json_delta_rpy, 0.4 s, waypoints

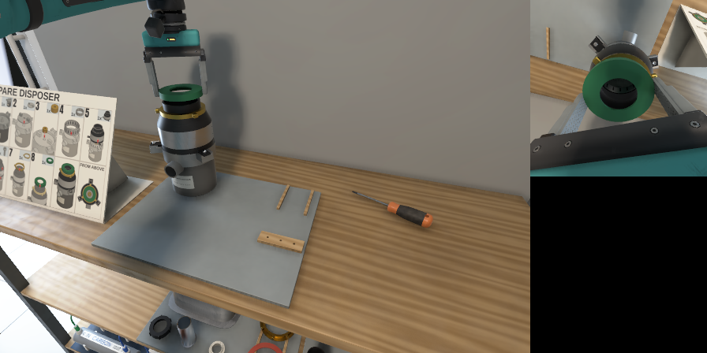R 702 36 283, -1 0 -100, -46 89 0, 97. Base. Camera 146 -328 461, 80 23 -55, 28 -96 0

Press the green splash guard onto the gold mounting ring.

{"arm": {"position": {"x": 4.4, "y": 6.9, "z": -0.3}, "rotation": {"roll": 0.3, "pitch": -0.2, "yaw": 0.0}, "grip": 0.79}, "base": {"forward": -0.1, "left": 0.0, "turn_left": 0.0}}
